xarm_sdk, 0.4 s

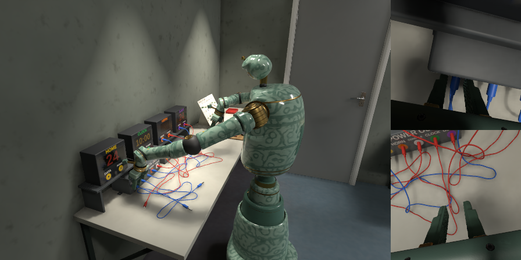R 411 -167 212, 41 0 -91, 1 -100 0, 26. L 639 423 46, 30 -1 -95, -1 -100 0, 26. Base. Camera -92 1262 753, 38 -86 -34, -92 -40 -2
right.set_servo_cartesian([411.3, -167.2, 211.8, 179.7, -23.9, 0.5])
right.set_gripper_position(201)
left.set_servo_cartesian([638.9, 422.6, 45.8, 179.7, -17.8, -0.2])
left.set_gripper_position(204)
base.move(0.0, 0.0, 0.0)

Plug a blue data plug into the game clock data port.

right.set_servo_cartesian([411.3, -167.1, 211.8, 179.7, -24.0, 0.5])
left.set_servo_cartesian([621.0, 421.0, 72.1, 179.5, -18.3, -2.2])
base.move(0.1, 0.0, 0.0)
